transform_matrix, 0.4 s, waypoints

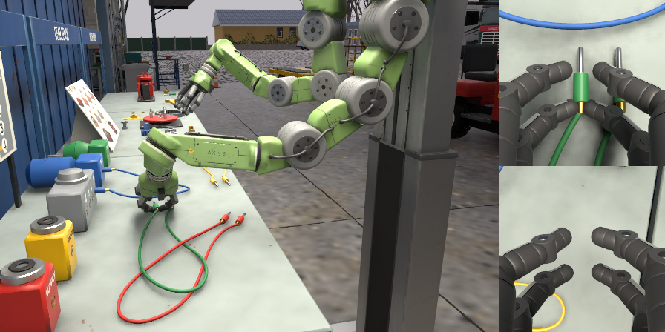R 495 -480 199, 62 16 -77, 25 -97 0, 16, tips 18 -16 147, 18 16 146, -18 16 147, -18 -16 147. L 607 -2 25, 8 -67 -74, -99 -11 0, 16, tips 18 16 147, 18 -16 147, -18 -10 144, -18 9 144. Base. Camera 597 1068 427, -21 -94 -28, -98 22 -1
right matrix: 0.744 0.247 0.621 0.495 0.190 -0.969 0.158 -0.480 0.641 0.001 -0.767 0.199; gripper: 0.016; thumb: 0.018 -0.016 0.147; index: 0.018 0.016 0.146; middle: -0.018 0.016 0.147; ring: -0.018 -0.016 0.147
left matrix: 0.082 -0.993 0.079 0.607 -0.733 -0.114 -0.671 -0.002 0.676 -0.003 -0.737 0.025; gripper: 0.016; thumb: 0.018 0.016 0.147; index: 0.018 -0.016 0.147; middle: -0.018 -0.010 0.144; ring: -0.018 0.009 0.144
base: 0.000 0.000 0.000

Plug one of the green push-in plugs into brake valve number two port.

right matrix: 0.743 0.247 0.622 0.495 0.190 -0.969 0.158 -0.480 0.641 0.001 -0.767 0.199; gripper: 0.015; middle: -0.018 0.017 0.147
left matrix: 0.082 -0.993 0.079 0.607 -0.732 -0.114 -0.671 -0.001 0.676 -0.003 -0.737 0.026; gripper: 0.017; middle: -0.018 0.004 0.137; ring: -0.018 -0.005 0.137
